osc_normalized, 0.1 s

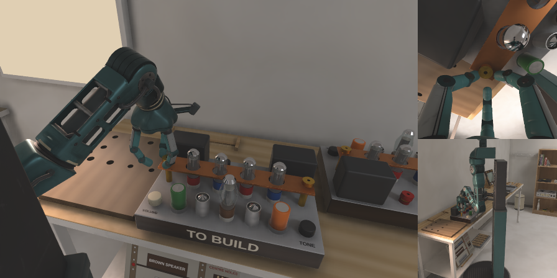R 251 -196 139, 0 -1 -100, -92 39 -1, 31, tips 0 -25 153, 20 12 153, -20 12 153. Base. Camera -251 -203 497, 83 -19 -52, -21 -98 2

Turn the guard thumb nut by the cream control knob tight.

[-0.019, -0.052, 0.001, 0.000, 0.000, 0.000, 0.60, 0.000, 0.000, 0.000, 0.000, 0.000, 0.000, 0.000, 0.000, 0.000, 0.000, 0.000, 0.000]
